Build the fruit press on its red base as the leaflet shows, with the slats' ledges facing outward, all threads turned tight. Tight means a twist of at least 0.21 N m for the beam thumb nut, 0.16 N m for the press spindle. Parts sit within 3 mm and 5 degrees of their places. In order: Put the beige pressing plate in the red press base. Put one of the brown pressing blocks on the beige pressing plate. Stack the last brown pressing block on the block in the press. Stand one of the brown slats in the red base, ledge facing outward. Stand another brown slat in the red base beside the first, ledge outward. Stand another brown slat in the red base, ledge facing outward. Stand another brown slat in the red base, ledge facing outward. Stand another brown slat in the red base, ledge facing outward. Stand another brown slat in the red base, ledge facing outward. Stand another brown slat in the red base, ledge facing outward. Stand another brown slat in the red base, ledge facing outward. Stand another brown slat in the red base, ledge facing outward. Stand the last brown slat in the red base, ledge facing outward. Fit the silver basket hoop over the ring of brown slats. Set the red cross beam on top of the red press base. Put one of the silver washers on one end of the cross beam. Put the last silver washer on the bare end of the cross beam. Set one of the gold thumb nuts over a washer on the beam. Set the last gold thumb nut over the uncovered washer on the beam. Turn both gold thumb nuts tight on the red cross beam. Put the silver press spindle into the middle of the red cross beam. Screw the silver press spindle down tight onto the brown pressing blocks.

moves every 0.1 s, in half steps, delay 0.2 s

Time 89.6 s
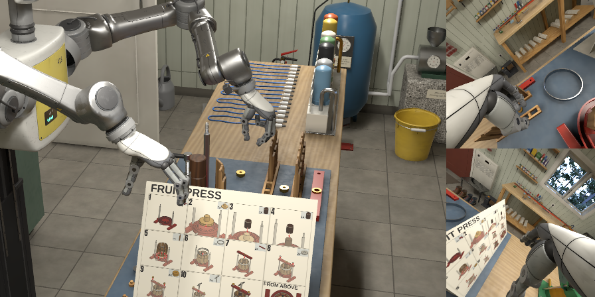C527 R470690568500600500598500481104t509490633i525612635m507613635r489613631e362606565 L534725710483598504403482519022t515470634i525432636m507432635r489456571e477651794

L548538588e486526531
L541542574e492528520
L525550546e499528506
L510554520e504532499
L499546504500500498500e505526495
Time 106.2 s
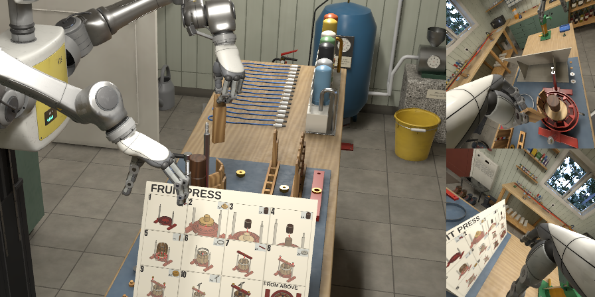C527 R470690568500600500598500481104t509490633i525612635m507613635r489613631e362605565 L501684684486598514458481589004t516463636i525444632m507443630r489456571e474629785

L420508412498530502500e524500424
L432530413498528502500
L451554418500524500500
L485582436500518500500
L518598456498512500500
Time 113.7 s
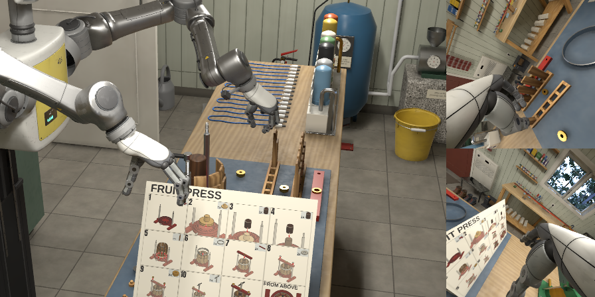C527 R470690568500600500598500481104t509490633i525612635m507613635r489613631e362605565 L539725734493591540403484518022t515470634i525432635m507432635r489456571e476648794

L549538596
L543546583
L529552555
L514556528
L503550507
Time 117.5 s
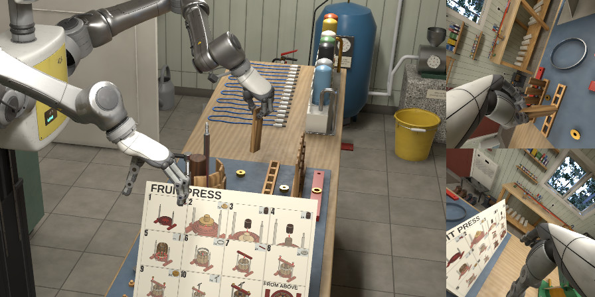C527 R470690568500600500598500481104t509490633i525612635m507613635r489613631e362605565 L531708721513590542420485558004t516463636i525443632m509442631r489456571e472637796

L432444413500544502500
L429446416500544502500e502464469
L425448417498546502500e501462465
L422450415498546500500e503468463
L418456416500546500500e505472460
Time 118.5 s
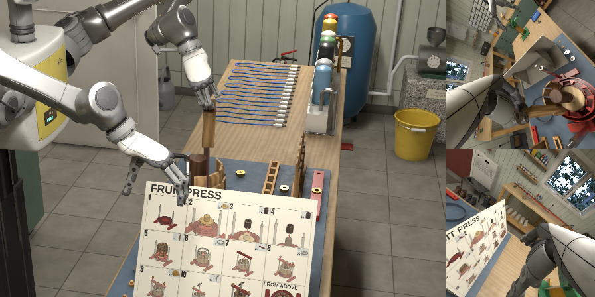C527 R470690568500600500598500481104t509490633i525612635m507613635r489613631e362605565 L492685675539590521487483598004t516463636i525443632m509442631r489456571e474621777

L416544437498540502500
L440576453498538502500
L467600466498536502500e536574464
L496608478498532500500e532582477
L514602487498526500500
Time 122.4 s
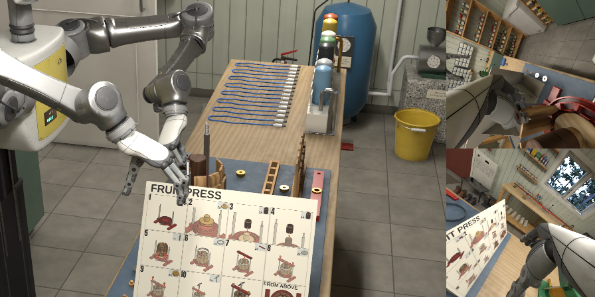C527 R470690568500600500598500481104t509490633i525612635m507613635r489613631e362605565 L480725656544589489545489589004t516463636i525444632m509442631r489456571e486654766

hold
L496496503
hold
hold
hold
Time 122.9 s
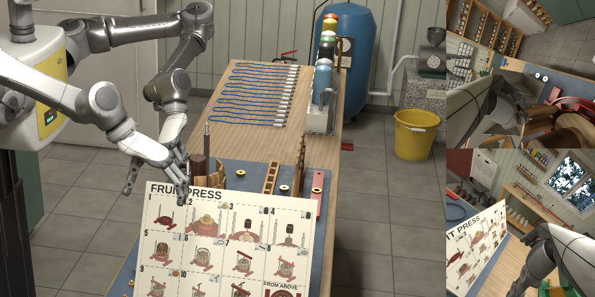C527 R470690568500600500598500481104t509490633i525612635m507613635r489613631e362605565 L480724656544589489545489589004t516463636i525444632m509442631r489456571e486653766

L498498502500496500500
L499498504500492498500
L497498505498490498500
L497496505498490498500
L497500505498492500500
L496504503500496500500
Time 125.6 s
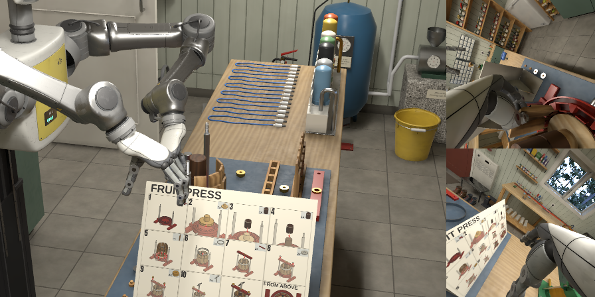C527 R470690568500600500598500481104t509490633i525612635m507613635r489613631e362605565 L481732657545589492537489592017t515470634i524437632m510436630r489456571e487663767

Lt500500501i501496502m498497504
Lt501496501i501500502m497501503
Lt501494501m497502503
Lt501495500
hold
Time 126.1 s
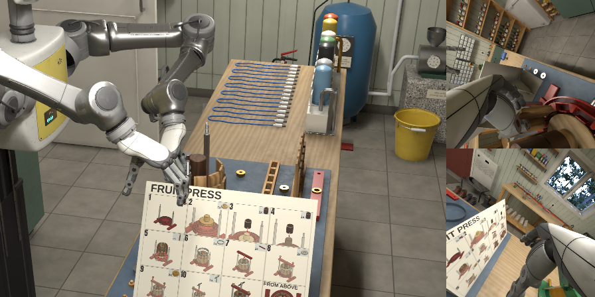C527 R470690568500600500598500481104t509490633i525612635m507613635r489613631e362605565 L481732657545589492537489592025t515472634i525432635m507431634r489456571e487663767

Li500500501
Lm500501500
L496496503
L496478503
L499456506
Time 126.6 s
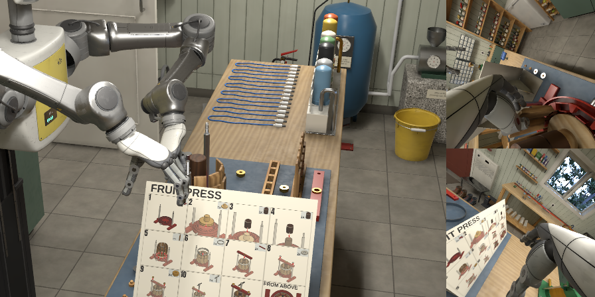C527 R470690568500600500598500481104t509490633i525612635m507613635r489613631e362605565 L481732657545589492537489592022t515470634i524432636m507432635r489456571e487663767

L509434515
L523424526500496500500
L548436546501486504500
L573458563503472507500e478444553
L589478570504458511500
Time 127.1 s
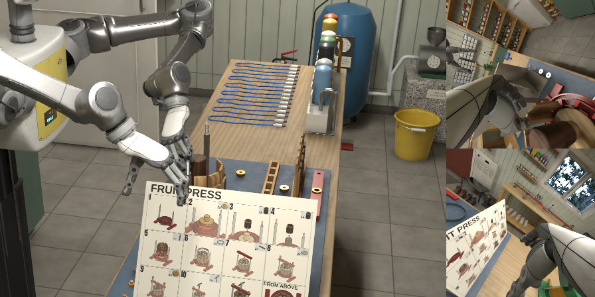C527 R470690568500600500598500481104t509490633i525612635m507613635r489613631e362605565 L486717662545589494534489594022t515470634i524432636m507432635r489456571e484649773

L597490567505446513500
L600500562503436516500
L603508557503432516500
L604514555501428516500
L604518555497424517500e506514491
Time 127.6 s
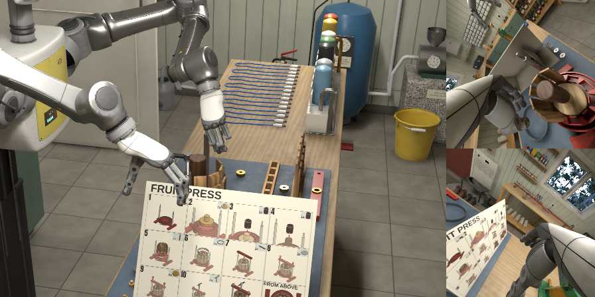C527 R470690568500600500598500481104t509490633i525612635m507613635r489613631e362606565 L511715679530594516487488598022t515470634i524432636m507432635r489456571e481645782

L606522553495422517500
L608526552493424516500
L606530553491426514500
L604534551488426512500
L601540550487430509500e513540473
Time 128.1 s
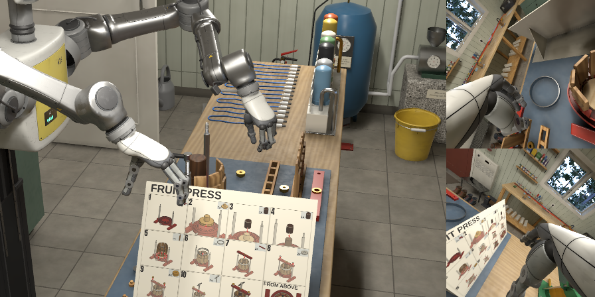C527 R470690568500600500598500481104t509490633i525612635m507613635r489613631e362605565 L538721693499598521429485569022t515470634i524432636m507432635r489456571e482650779

L599544550489436506500e514542467
L588550546491446504500e514548465
L572554537490456502500e512546465
L543560524494472499500
L518558511498486498500
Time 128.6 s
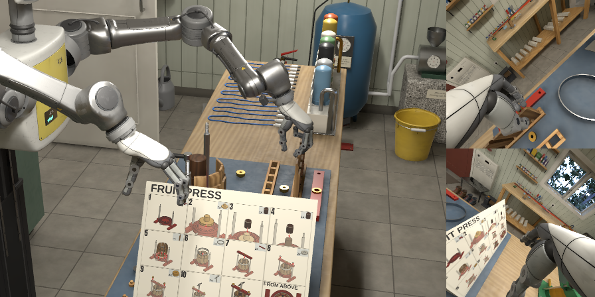C527 R470690568500600500598500481104t509490633i525612635m507613635r489613631e362605565 L562734704483598505405483525022t515470634i524432636m507432635r489456571e485661772

L501550504
L498534502
L496518501500500498500
hold
hold
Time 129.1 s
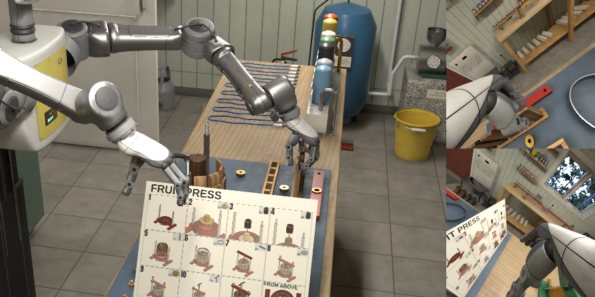C527 R470690568500600500598500481104t509490633i525612635m507613635r489613631e362605565 L565744705483599503403483519022t515470634i524432636m507432635r489456571e486668770

hold
Lt503482498i499516494m499515492
Lt504479497
Li498516493m499515492
Lt504477494i498515492m500513493
Lt506471490m500513492
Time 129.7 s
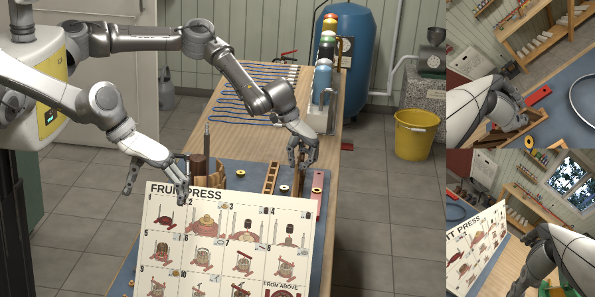C527 R470690568500600500598500481104t509490633i525612635m507613635r489613631e362605565 L565745705484599503403483519005t516462635i525441633m506441631r489456571e486668770

Lt507467487
Lt507465486i497511495
Lm496513492
hold
hold
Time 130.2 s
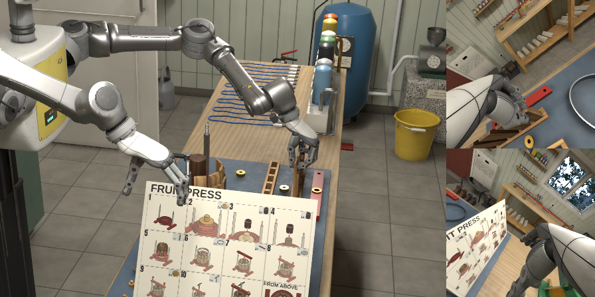C527 R470690568500600500598500481104t509490633i525612635m507613635r489613631e362605565 L565744705484599503403483519004t516463636i526444631m509442630r489456571e486668770

L498478502
L496454503
L494420501500504500500
L486400503500508500500e494442511
L472386503500522500500
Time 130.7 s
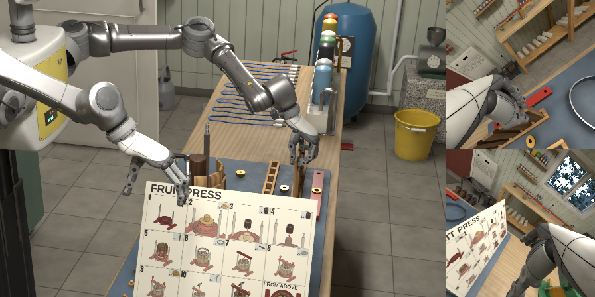C527 R470690568500600500598500481104t509490633i525612635m507613635r489613631e362605565 L565739705484599503403483519004t516463636i526443632m507442630r489456571e486663772

L458384504500536502500
L446386504500546502500
L436394504500552502500
L423400505500556502500e475450541
L415404504500558502500e473450540
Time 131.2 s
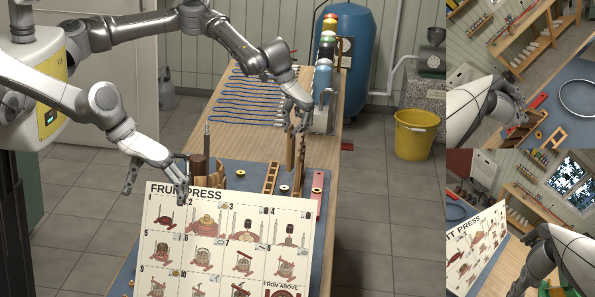C527 R470690568500600500598500481104t509490633i525612635m507613635r489613631e362606565 L555710705486599508412483545004t516463636i526443632m507442630r489456571e481647782

L409410503500562502500
L402418501501566504500
L396426500501568504500
L394432500501568504500
L389440497501568504500e485480515
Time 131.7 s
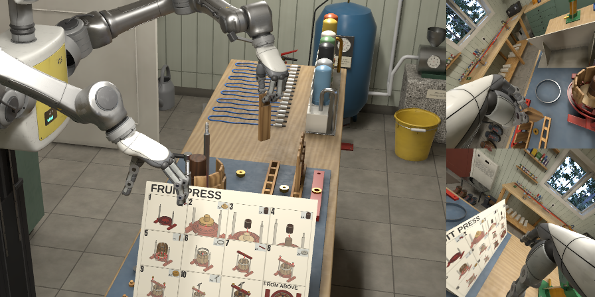C527 R470690568500600500598500481104t509490633i525612635m507613635r489613631e362605565 L533687706492598516449483585004t516463636i526443632m507442630r489456571e473637793

L384448492501570504500e489480506
L379460485503570504500e494486501
L378476479503570504500e504494489
L381498466503568504500e514502477
L391520454500568502500e525514462
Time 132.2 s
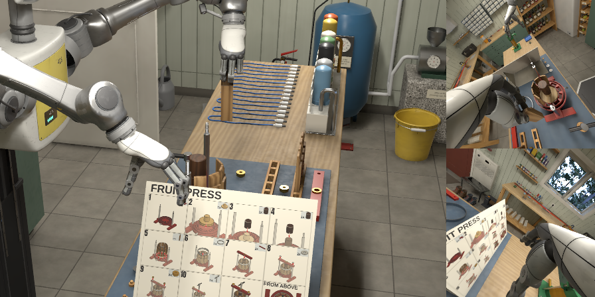C527 R470690568500600500598500481104t509490633i525612635m507613635r489613631e362605565 L503674704503598519509481598004t516463636i526443632m507442630r489456571e470632796

L405546441500566502500e538526444
L422566434501564504500e547538428
L442580430500560502500e550548413
L458588429500556502500e547556407
L468594429500550500500e541562406
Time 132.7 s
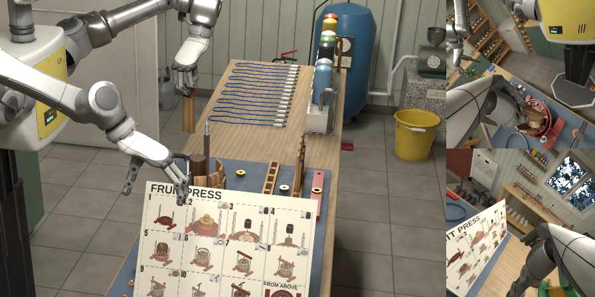C527 R470690568500600500598500481104t509490633i525612635m507613635r489613631e362605565 L479684689513598516562479575004t516463636i526443632m507442630r489456571e479639781

L474594432500546500500e533564410
L482590438498536500500e525562418
L487586445498524500500e517558429
L492576457498512498500
L496562468
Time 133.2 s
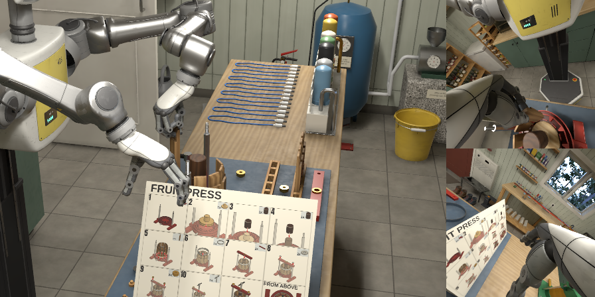C527 R470690568500600500598500481104t509490633i525612635m507613635r489613631e362605565 L473709670518598510587480545004t516463636i526443632m507442630r489456571e487654759

L499544482
L497532494
L498516500
L498504502500500500500
hold
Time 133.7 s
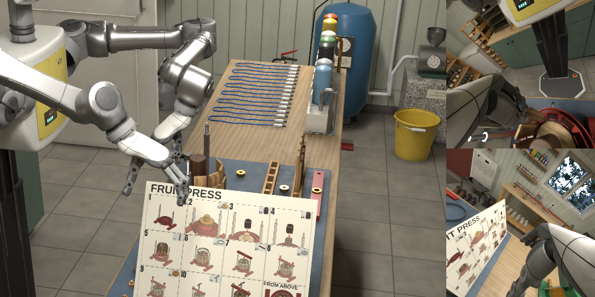C527 R470690568500600500598500481104t509490633i525612635m507613635r489613631e362605565 L473723664519598509588479542004t516463636i526443632m507442630r489456571e488662753

hold
hold
L501500504498494500500
L503502506498490502500
L503504506498492502500
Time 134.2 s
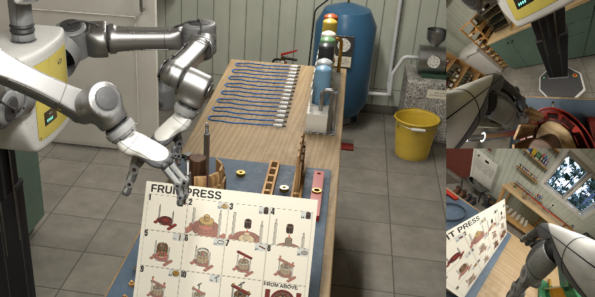C527 R470690568500600500598500481104t509490633i525612635m507613635r489613631e362605565 L473723664518598509588480543004t516463636i526443632m507442630r489456571e488662754

L501504504
L498506502
L496508503
L496510503
L498510502
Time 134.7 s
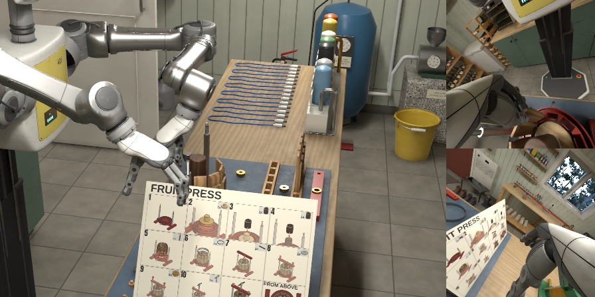C527 R470690568500600500598500481104t509490633i525612635m507613635r489613631e362605565 L474725664517598509587481546004t516463636i526443632m507442630r489456571e488664755

L498510502
L499510504
L499510504
L498510502
L498510500
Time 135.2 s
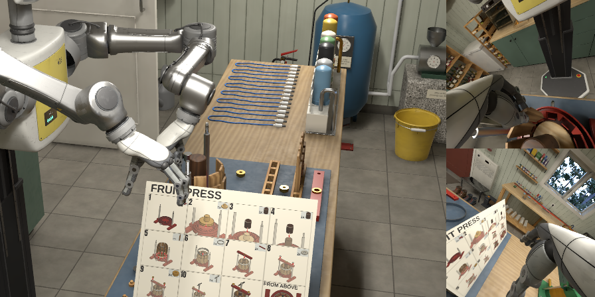C527 R470690568500600500598500481104t509490633i525612635m507613635r489613631e362605565 L474728664517598509587481546004t516463636i526443632m507442630r489456571e488666755

L498510502
L498510502
L498508502e502498498
L496504503e499498496
L499500504
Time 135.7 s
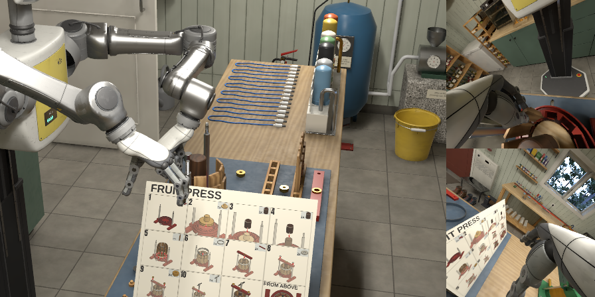C527 R470690568500600500598500481104t509490633i525612635m507613635r489613631e362605565 L474731664517598509587481546004t516463636i526443632m507442630r489456571e488667754

hold
hold
Lt503484494i500497500m500498500
Lt498515499i500492500m500491500
L496498503t498513498i498492500m500492499
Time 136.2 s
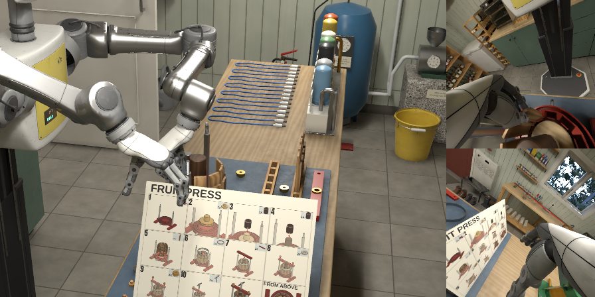C527 R470690568500600500598500481104t509490633i525612635m507613635r489613631e362605565 L474732664517598509587481546004t516462636i526442632m507441630r489456571e488667755

Lt498515498i498492499m500492498
Lt499509499i500492501m500493502
Lt500499501i501496503m500498504
Lt501495501i500503502m499503503
Lt501493501i499504502m500503503
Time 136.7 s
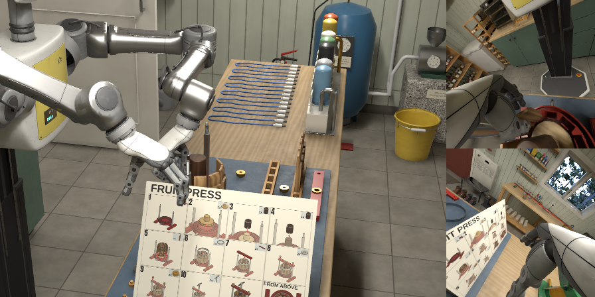C527 R470690568500600500598500481104t509490633i525612635m507613635r489613631e362605565 L474732664517598509587481546031t514477634i525430633m507429631r489456571e488667755

Li500501501m500501502
Li500499501m500499502
hold
hold
hold
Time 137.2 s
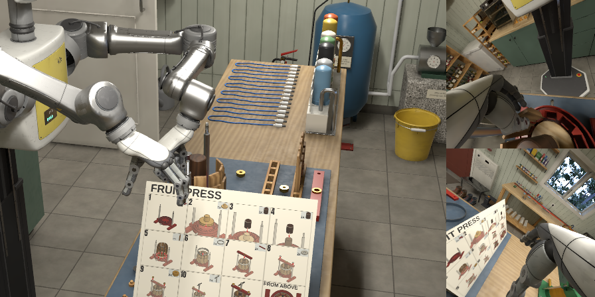C527 R470690568500600500598500481104t509490633i525612635m507613635r489613631e362605565 L474732664517598509587481546022t515470635i525432635m506432635r489456571e488667755

hold
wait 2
L498476502
L501450504500496500500
L517428513500484500500
L537422523500470500500
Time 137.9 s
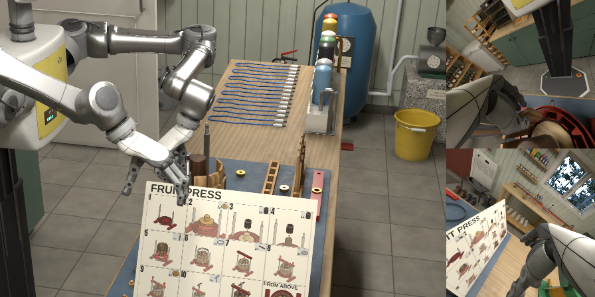C527 R470690568500600500598500481104t509490633i525612635m507613635r489613631e362605565 L474728664517598509586481547022t515470635i525432635m506432635r489456571e488664755

L569440542500452500500e491458559
L594466555498438500500
L606488565498428500500
L609498566498422500500
L606508565500418500500
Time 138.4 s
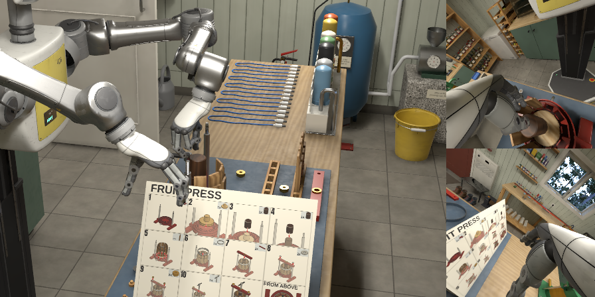C527 R470690568500600500598500481104t509490633i525612635m507613635r489613631e362605565 L490714673512598514562482577022t515470635i525432635m506432635r489456571e485656771

L606512565500414500500e482496556
L604516563500412498500e483494548
L604520563499412496500e485500540
L604524565499412496500e489504529
L604526565500412498500
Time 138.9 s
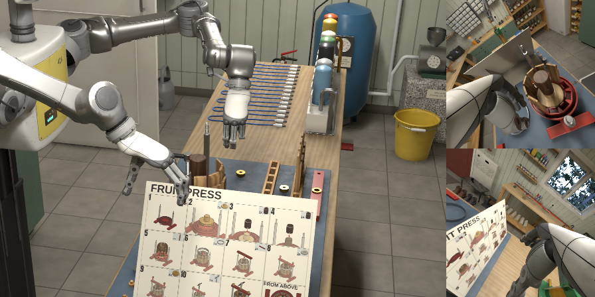C527 R470690568500600500598500481104t509490633i525612635m507613635r489613631e362605565 L518717690497598518491482598022t515470635i525432635m506432635r489456571e481655786

L604530563500414498500
L606532561499416496500
L603536559501420496500
L601538558501426496500e514524469
L594544555501436496500
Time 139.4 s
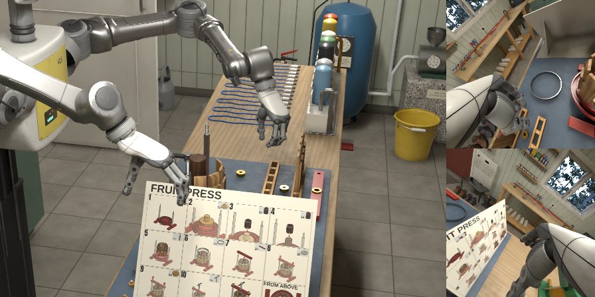C527 R470690568500600500598500481104t509490633i525612635m507613635r489613631e362605565 L546725706486598510424482563022t515470635i525432635m506432635r489456571e481659787

L584548545501448496500
L555558530502464498500
L525562515502480498500
L505554505502492498500
L498536500
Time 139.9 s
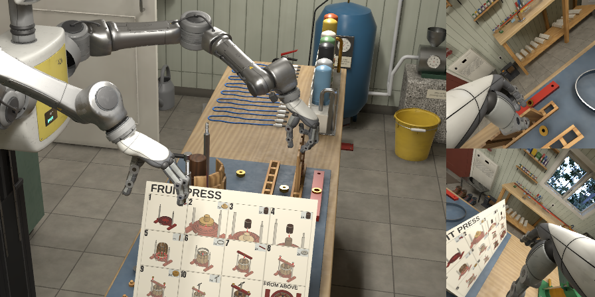C527 R470690568500600500598500481104t509490633i525612635m507613635r489613631e362605565 L567738717483598503404482521022t515470635i525432635m506432635r489456571e484668779

L498518500500500498500
L498506500
hold
hold
hold
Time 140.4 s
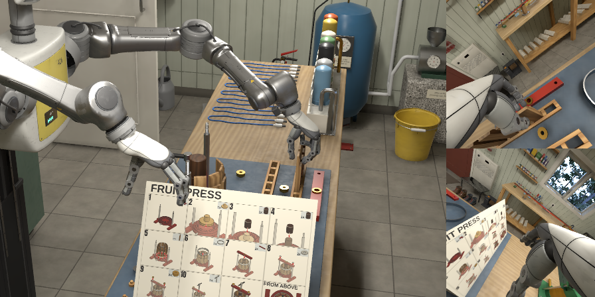C527 R470690568500600500598500481104t509490633i525612635m507613635r489613631e362605565 L567744717484599503403483519022t515470635i525432635m506432635r489456571e484671778

hold
Lt504479497i499514496m499514494
Li498516494m499515493
Li498516494m500515493
Lt504479494i498515493m500514492
Lt506470489i498515493m500514491
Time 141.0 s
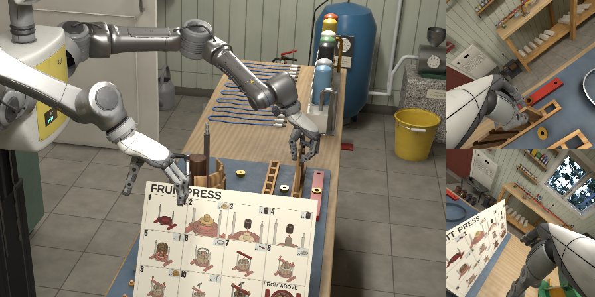C527 R470690568500600500598500481104t509490633i525612635m507613635r489613631e362605565 L567745717484599503403483519005t516462635i524440633m506440631r489456571e484671778

Li497515492m499514490
hold
hold
Lm501512493
hold
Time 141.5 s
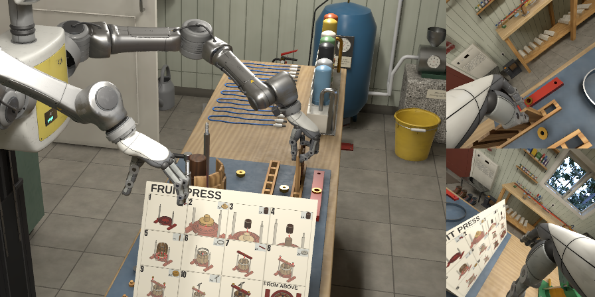C527 R470690568500600500598500481104t509490633i525612635m507613635r489613631e362605565 L567744717484599503403483519004t516463636i522442632m503443629r489456571e484671778

hold
L496478503
L494452503500502500500
L492420502500516500500e496454511
L482400501500532500500e496442513
L462390501500548500500
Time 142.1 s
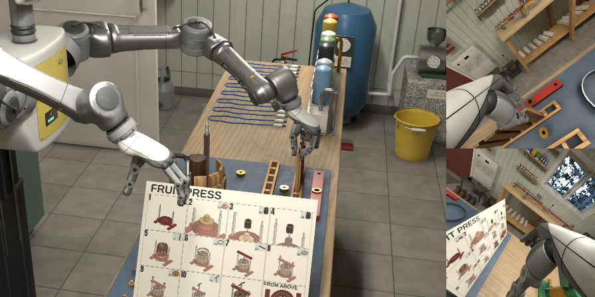C527 R470690568500600500598500481104t509490633i525612635m507613635r489613631e362605565 L567736717484599504404483524004t516462636i522442632m502444629r489456571e483666780

L442394503500560500500
L422406507500568502500
L408418508500574502500
L395434506500578502500
L385446506501582504500e470474545
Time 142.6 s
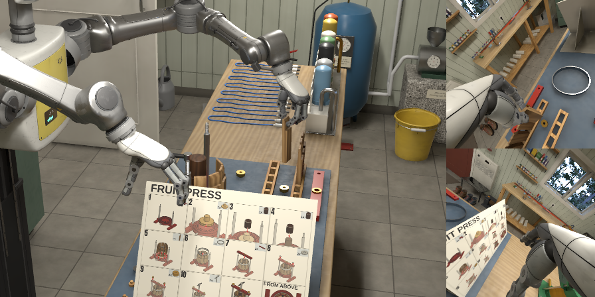C527 R470690568500600500598500481104t509490633i525612635m507613635r489613631e362605565 L551711718489599512430484570004t516462636i522442632m502444629r489456571e477652793

L381458505501586504500e476484535
L378468503501588504500e481492528
L378478499501588504500e487496519
L379484495501588504500e492500512
L380492489503588504500e500502500
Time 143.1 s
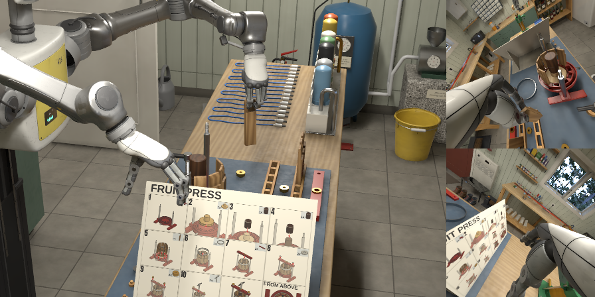C527 R470690568500600500598500481104t509490633i525612635m507613635r489613631e362605565 L521701719502598518499482598004t516462636i522442632m502444629r489456571e470648804

L380500481503588504500e510506488
L383508466503588504500e521514473
L389514452501586504500e534516453
L400524436501584504500e545520430
L411530422502584502500
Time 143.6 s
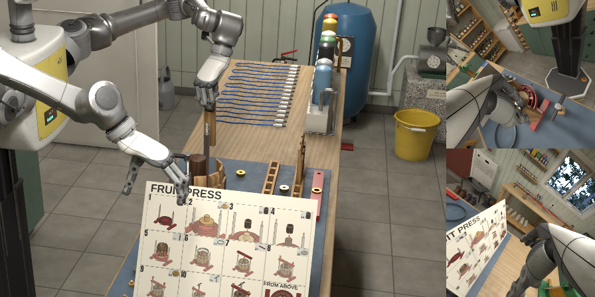C527 R470690568500600500598500481104t509490633i525612635m507613635r489613631e362605565 L492701712514598513569481570004t516462636i522442632m502444629r489456571e472649801

L427538408502580502500
L442540403500574502500
L455544407500564500500e541534374
L465546415500556500500e528530382
L475544434498544500500
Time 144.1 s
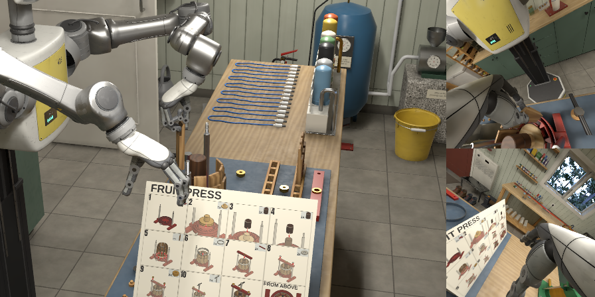C527 R470690567500600500598500481104t509490633i525612635m507613635r489613631e362605565 L475711688519598502598481509004t516462636i522442632m502444629r489456571e485657771

L485542452498532500500
L491538475498520498500
L496530491498512498500
L498516498
hold
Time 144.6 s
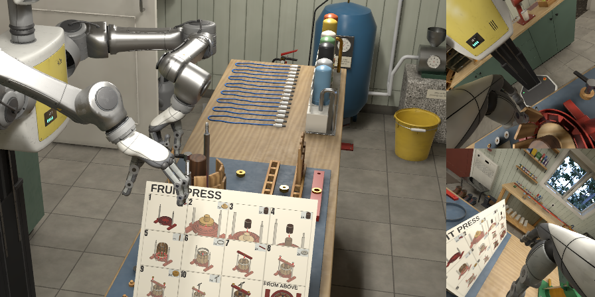C527 R470690568500600500598500481104t509490633i525612635m507613635r489613631e362605565 L471722676519598497597481482004t516462636i522442632m502444629r489456571e488664755

L496498503500500500500
L496498503
hold
L498500502500506498500
L499500504502510498500
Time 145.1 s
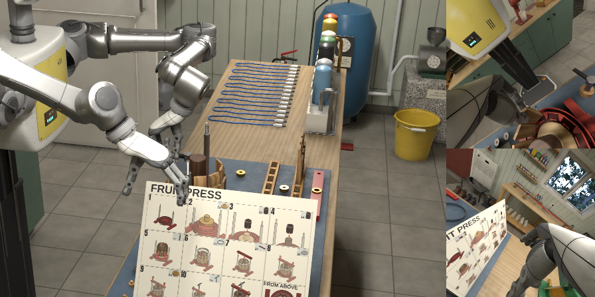C527 R470690568500600500598500481104t509490633i525612635m507613635r489613631e362605565 L471723675519598496596481482004t516462636i522442632m502444629r489456571e488665755

L499500504503512495500
L498500502503514495500
L498502502501514496500
L500502502502512498500
L498502502502508498500
